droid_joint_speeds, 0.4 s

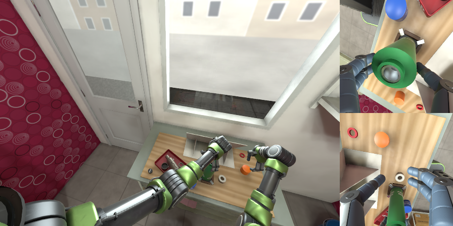R joints 35 12 104 24 -84 145, 514 -470 245, 0 0 -100, -100 -8 0, 42, tips 0 -30 146, 12 29 146, -12 29 146. L joints -47 43 48 -21 -78 -122, 519 -237 196, -26 -3 -97, 95 15 -26, 70, tips 0 43 145, 12 -44 147, -12 -45 146. Torso joints 788. Base. Camera 119 4 982, 75 6 -66, 8 -100 0

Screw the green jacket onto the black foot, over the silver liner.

[0.00, 0.00, 0.00, 0.00, 0.00, 0.00, 0.67, 0.000, 0.000, 0.000, 0.000, 0.000, 0.000, 0.000, 0.000, 0.000, 0.02, -0.01, 0.02, 0.53, 0.28, -1.43, 0.56, 0.000, 0.000, 0.000, 0.000, 0.000, 0.000, 0.000, 0.000, 0.000, 0.000, 0.000, 0.000, 0.000]
